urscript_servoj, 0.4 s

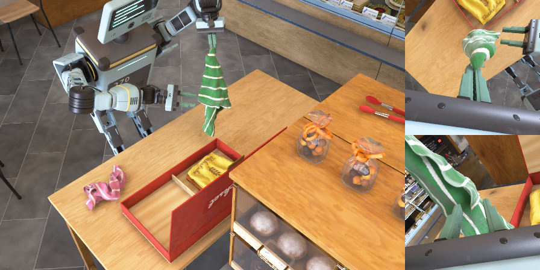R joints 133 25 -115 121 -4 -46 -40, 524 63 316, 69 71 -14, 60 -68 -42, 37. L joints 156 20 -95 57 114 -112 168, 536 177 546, 17 -1 -99, -78 -61 -13, 2. Torso joints 435. Base. Camera 1582 -834 1433, -54 48 -69, 68 73 -2
servoj([2.3269, 0.4373, -2.0145, 2.1199, -0.0696, -0.7997, -0.7061]) # right
rq_move(170) # right
servoj([2.7278, 0.3514, -1.6567, 0.9968, 1.9847, -1.9498, 2.9285]) # left
rq_move(250) # left
set_torso([0.435])
set_base([0.000, 0.000, 0.0000])

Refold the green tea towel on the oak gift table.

servoj([2.2994, 0.3742, -2.0019, 2.0176, -0.0681, -0.7669, -0.7035]) # right
servoj([2.7289, 0.3504, -1.6563, 0.9932, 1.9843, -1.9512, 2.9272]) # left
rq_move(255) # left
